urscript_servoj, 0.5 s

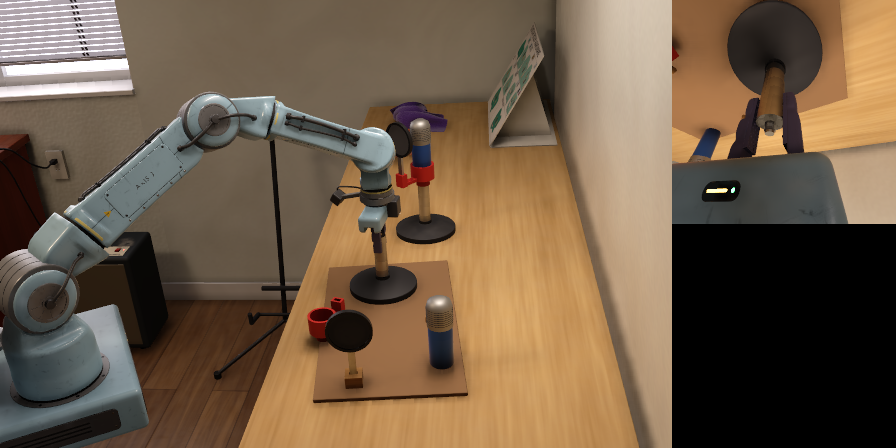R joints -19 58 -25 64 4 73 12, 714 89 112, 1 0 -100, 62 79 0, 25. Torso joints 527. Base. Camera 167 -1253 851, 29 85 -43, 93 -36 -10
servoj([-0.3391, 1.0159, -0.4373, 1.1185, 0.0620, 1.2715, 0.2074])
rq_move(167)
set_torso([0.527])
set_base([0.000, 0.000, 0.0000])

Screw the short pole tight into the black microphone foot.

servoj([-0.4252, 1.0873, -0.7093, 1.1062, 0.2976, 1.3732, 1.1572])
rq_move(209)
set_base([0.000, 0.000, 0.0003])
